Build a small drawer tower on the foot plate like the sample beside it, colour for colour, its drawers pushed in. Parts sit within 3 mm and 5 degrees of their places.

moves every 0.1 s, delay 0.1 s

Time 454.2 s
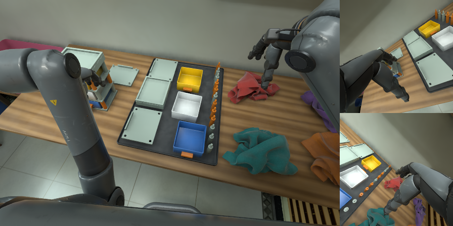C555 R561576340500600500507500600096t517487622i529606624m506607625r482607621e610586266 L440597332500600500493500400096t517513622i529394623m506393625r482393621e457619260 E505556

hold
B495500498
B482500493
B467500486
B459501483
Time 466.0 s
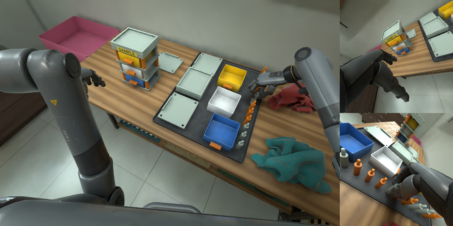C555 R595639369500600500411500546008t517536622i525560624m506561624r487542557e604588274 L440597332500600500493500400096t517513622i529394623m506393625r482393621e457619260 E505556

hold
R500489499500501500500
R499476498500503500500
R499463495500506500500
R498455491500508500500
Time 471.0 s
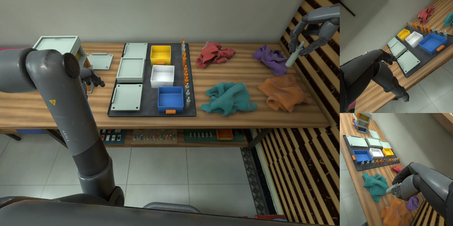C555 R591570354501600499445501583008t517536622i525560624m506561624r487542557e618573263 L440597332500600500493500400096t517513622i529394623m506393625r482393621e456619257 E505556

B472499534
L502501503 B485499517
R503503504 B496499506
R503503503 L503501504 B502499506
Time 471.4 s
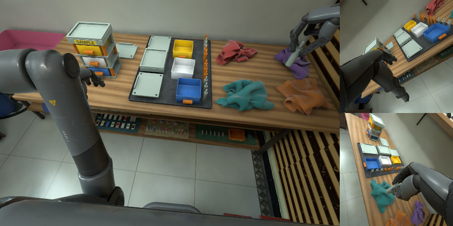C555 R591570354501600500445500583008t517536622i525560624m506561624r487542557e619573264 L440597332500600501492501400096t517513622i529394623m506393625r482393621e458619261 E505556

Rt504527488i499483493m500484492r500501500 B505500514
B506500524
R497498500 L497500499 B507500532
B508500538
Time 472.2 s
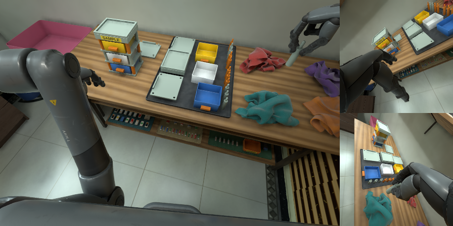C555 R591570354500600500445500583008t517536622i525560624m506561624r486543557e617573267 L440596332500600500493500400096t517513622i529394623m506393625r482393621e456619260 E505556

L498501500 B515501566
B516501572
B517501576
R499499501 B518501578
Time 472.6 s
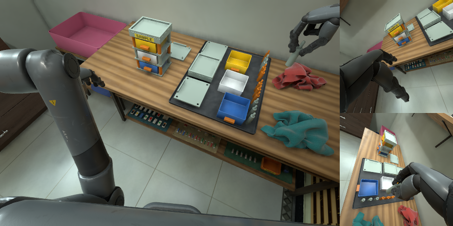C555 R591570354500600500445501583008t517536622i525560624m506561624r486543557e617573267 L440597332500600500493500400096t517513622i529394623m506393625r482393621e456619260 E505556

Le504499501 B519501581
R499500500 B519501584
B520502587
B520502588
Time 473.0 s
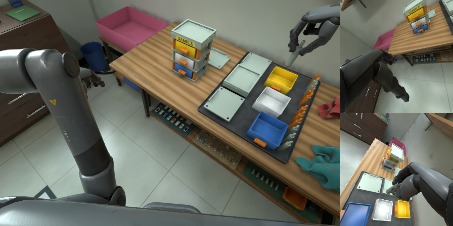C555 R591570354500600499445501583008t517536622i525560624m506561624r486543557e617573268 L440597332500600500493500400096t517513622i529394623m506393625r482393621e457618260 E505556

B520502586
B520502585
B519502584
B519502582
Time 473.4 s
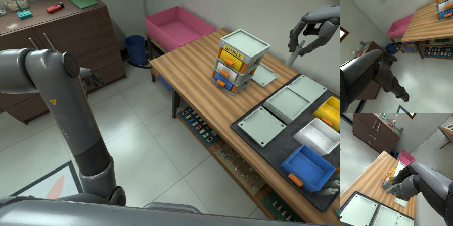C555 R591570354500600499445501583008t517536622i525560624m506561624r486543557e617573268 L440597332500600500493500400096t517513622i529394623m506393625r482393621e457618260 E505556

B519502579
B518502575
B517502572
B516501567
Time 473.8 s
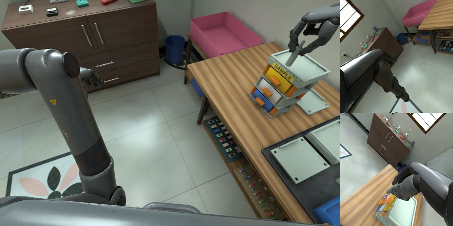C555 R591570354500600499445501583008t517536622i525560624m506561624r486543557e617573267 L440597332500600500493500400096t517513622i529394623m506393625r482393621e457618260 E505556

B515501562
B513501557
B512501552
B511501545
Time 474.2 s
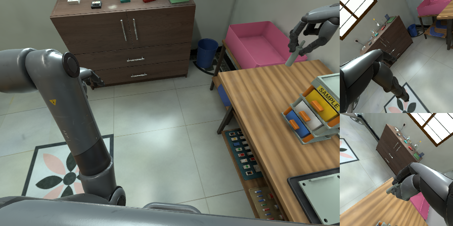C555 R591570354500600499445501583008t517536622i525560624m506561624r486543557e618573266 L440597332500600500493500400096t517513622i529394623m506393625r482393621e457618260 E505556

B509501539
R501500499 L501499500 B508501532
B506501525
R501499499 B504501518
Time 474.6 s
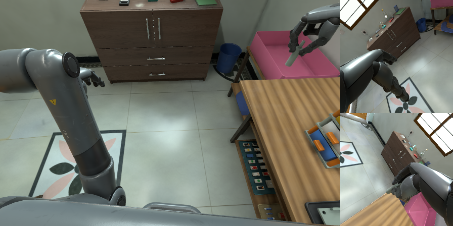C555 R591570354500600499445501583008t517536622i525560624m506561624r486543557e618573264 L440597332500600500493500400096t517513622i529394623m506393625r482393621e458618260 E505556

B502501512
R501499498 L501500499e496501499 B502501504
B505501494
B511501480
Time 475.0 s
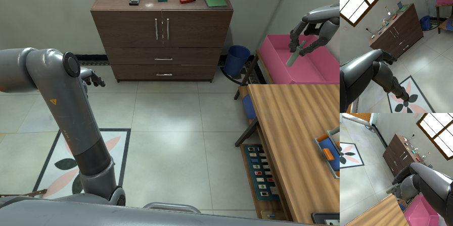C555 R592570354501600500445501583008t517536622i525560624m506561624r486543557e619573264 L440596332500600501492501400096t517513622i529394623m506393625r482393621e457619261 E505556

R501501501 L501500502 B518500464
R502502502 L502501503 B526499449
R503502501 B532499438
B537498430
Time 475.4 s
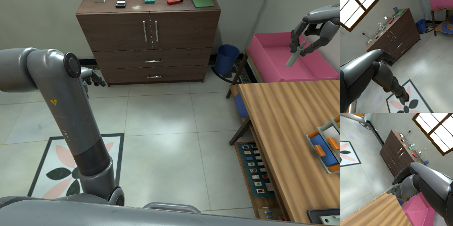C555 R592570353501600500445501583008t517536622i525560624m506561624r486543557e619573263 L440597332500600501492501400096t517513622i529394623m506393625r482393621e457619260 E505556

L501500501 B540497424
R501500500 B542497420
B543497421
B542497423
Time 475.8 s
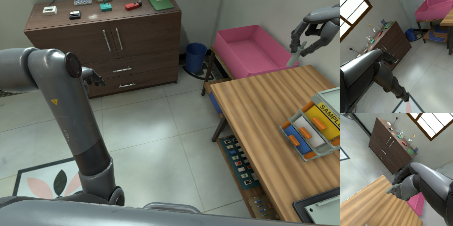C555 R592570353500600500445501583008t517536622i525560624m506561624r486543557e620573262 L441597332500600500493500400096t517513622i529394623m506393625r482393621e459618264 E505556

B538497428
B534497437
B529498448
B522498461
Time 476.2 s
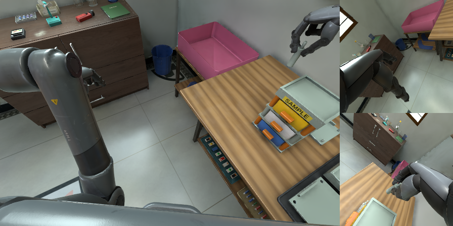C555 R592570353500600499445501583008t517536622i525560624m506561624r486543557e619573262 L441597332500600500493500400096t517513622i529394623m506393625r482393621e458618262 E505556

R498499499 B515498474
L498499498 B507499489
R497498499 L498499497
hold
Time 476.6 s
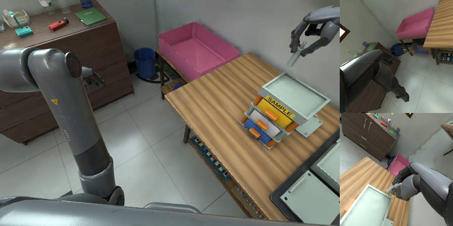C556 R592571353500600499445501583008t517536622i525560624m506561624r486543557e618573262 L440597332500600500493500400096t517513622i529394623m506393625r482393621e457618260 E505556

hold
hold
Rt505526488
hold
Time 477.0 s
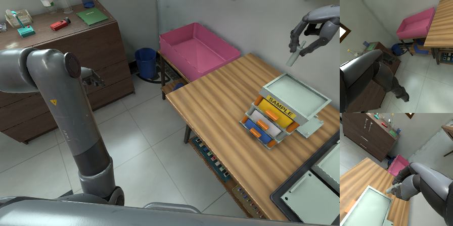C555 R591570353500600500445501583008t517536622i525560624m506561624r486543557e619573263 L440596332500600500493500400096t517513622i529394623m506393625r482393621e457618260 E505556

hold
hold
E488497
E464492
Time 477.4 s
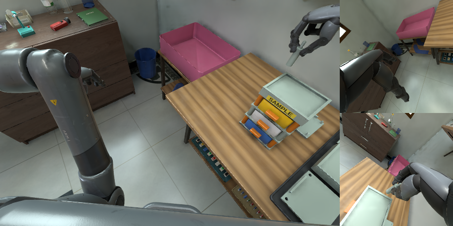C555 R591570354500600500444501583008t518536622i525560624m506560624r486543557e619573263 L440596332500600500493500400096t517513622i529394623m506393625r482393621e457618260 E504556

E431486
E399479
E374474
E359470
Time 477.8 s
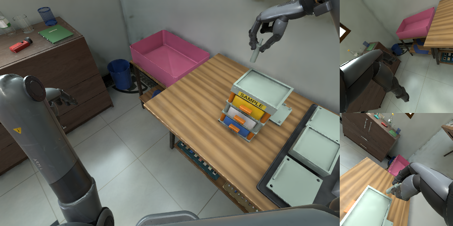C551 R539572378501600500417501556008t518536622i525560624m506560624r486543557e599574304 L407598301500600500530500405096t517513622i529394623m506393625r482393621e450620241 E483551

E356470
E366472
Rt503526488 E388476
E419483
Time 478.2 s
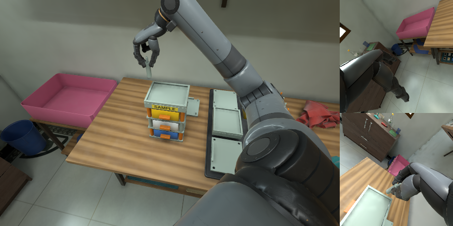C544 R460574376501600500400501507008t518536622i525560624m506560624r486543557e548577343 L385600243500600500575500434096t517513622i529394623m506393625r482393621e452622213 E452545

E453490
R499500499 L500500499
hold
hold
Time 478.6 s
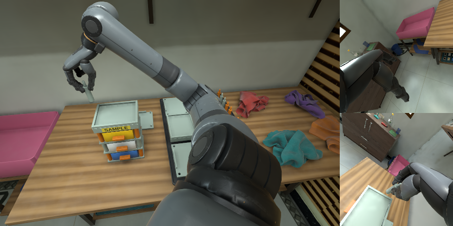C542 R429575363501600500401501485008t517536622i525560624m506560624r486543557e522578350 L385601217500600500587500451096t517513622i529394623m506393625r482393621e457623202 E440542

hold
hold
hold
R501496506
R502495513500501500500
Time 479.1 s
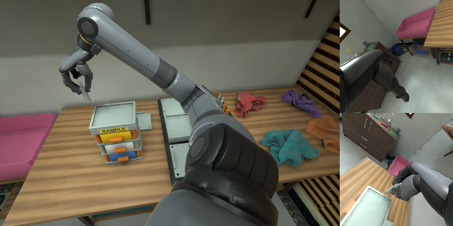C542 R428574364501600500401501484008t517536622i525560624m506560624r486543557e521577350 L385601216500600500588500452096t517513622i529394623m506393625r482393621e457623202 E439542

R503503521500502500500 L500500501
R504515528500503501500
R505526535500503501500
R505532539500504501500
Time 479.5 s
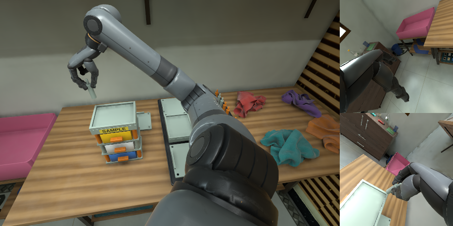C542 R430580376500600500401500488008t517536622i525560624m506560624r486543557e523578350 L385601217500600500588500452096t517513622i529394623m506393625r482393621e457623202 E439542

R505534541500504501500
R505534541501504501500
R506534541501505501500
R506534541501505501500
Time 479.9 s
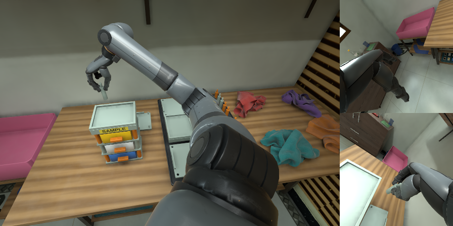C542 R432595394498600500400498495008t517536622i525560624m506560624r486543557e523580349 L385601217500600500588500452096t517513622i529394623m506393625r482393621e457623202 E439542

R505536539501505501500
R504538537501505501500
R504540534501505501500
R504542530501505501500
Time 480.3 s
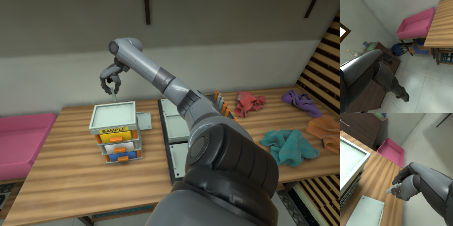C542 R434612410497600500400497502008t517536622i525560624m506560624r486543557e518582348 L385601217500600500588500452096t517513622i529394623m506393625r482393621e457623202 E439542

R503545524501505501500
R502547519501504500500
R501543513501503500500
R500538507501503501500
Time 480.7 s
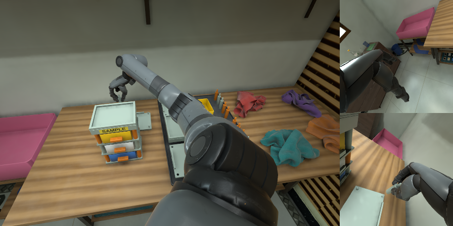C542 R435632419497600500400497508008t517536622i525560624m506560624r486543557e511584347 L385601217500600500588500452096t517513622i529394623m506393625r482393621e457623202 E439542

R500528503
R501517501
R500507500500501500500
R500502500
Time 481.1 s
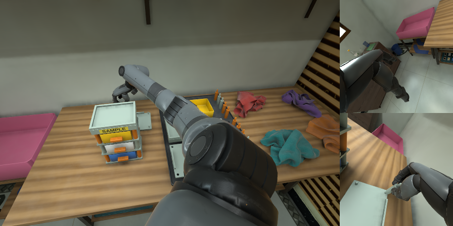C542 R435641420496600501401496510008t517536622i525560624m506560624r486543557e508586345 L385601217500600500588500452096t517513622i529394623m506393625r482393621e457623202 E439542

hold
Rt502526489
hold
hold
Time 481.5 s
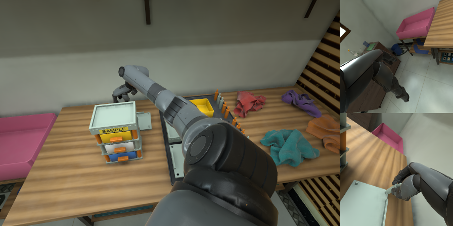C542 R435640420496600501401496510008t516536623i525559624m506560624r486543557e508586345 L385601217500600500588500452096t517513622i529394623m506393625r482393621e457623202 E439542

hold
hold
R499499500
Rt504525489i499485493m500485492
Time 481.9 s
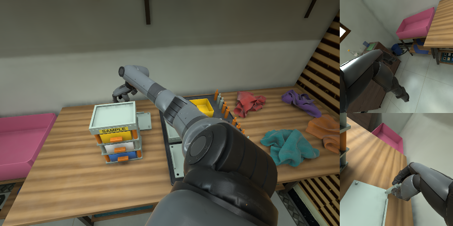C542 R435640420496600501401496510008t516535623i525559624m506560624r486543557e508585345 L385601217500600500588500452096t517513622i529394623m506393625r482393621e457623202 E439542

hold
hold
R498500499 L500500499
R497502499t505527488m500484492
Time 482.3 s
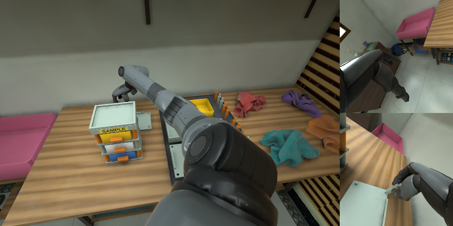C542 R434640420496600501401496510008t516535623i525559624m506560624r486543557e508585345 L385601217500600500588500452096t517513622i529394623m506393625r482393621e457623202 E439542

R498503499
R499505500
R500506500
R500505500
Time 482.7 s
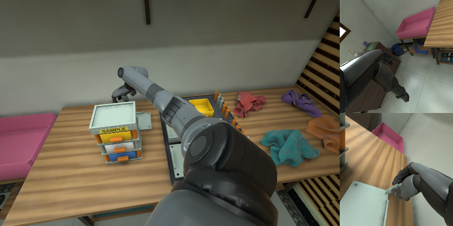C542 R434642420496600501401496510008t516535623i525559624m506560624r486543557e507585345 L385601216500600500588500452096t517513622i529394623m506393625r482393621e457623202 E439542

R500506500
R501508500 L500500501
R502510500
R500501501 L499500501 B500500500
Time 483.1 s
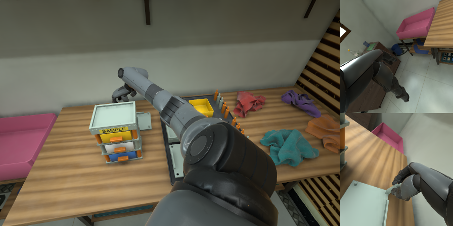C542 R433643420495600501401495510008t516536622i525559624m506560624r486543557e506585346 L385601217499600500588501452096t517513622i529394623m506393625r482393621e457623203 E439542

R500501500
hold
hold
hold
